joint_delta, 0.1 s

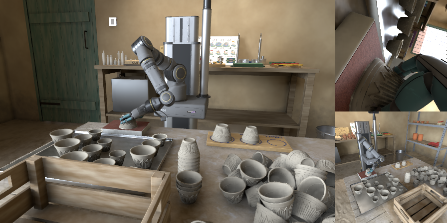R joints 45 53 50 126 68 -96 -94, 388 -163 63, -42 -74 -53, 86 -50 2, 63, tips 11 2 105, 17 80 107, 3 75 105. Torso joints 243. Base. Camera 1384 247 379, -95 -21 -25, -22 98 0

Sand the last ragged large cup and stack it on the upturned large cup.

R503501518549515473540485t504510501i499497500m501490499 B500500500
